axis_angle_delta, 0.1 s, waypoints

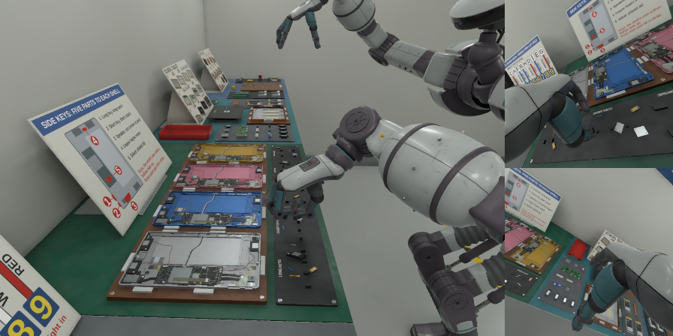R 648 -418 360, 0 0 -100, 100 0 0, 119, tips 21 -14 152, 30 130 154, 6 130 155. L 673 328 31, 12 1 -99, -94 -31 -12, 1, tips 25 -43 133, 27 -73 135, 9 -54 93. Base. Camera 693 970 444, 9 -91 -41, -100 -10 -1

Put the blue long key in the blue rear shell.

right position: -0.1 0.0 0.0; rotation: -0.78 0.61 -0.14 0.1
left position: 0.0 0.1 -1.9; rotation: 0.32 -0.90 0.29 0.5; gripper: 0.0; thumb: -0.1 -0.1 -0.1; index: 0.0 0.2 -0.1; middle: 0.0 0.0 -0.1
base: 0.0 0.0 0.0
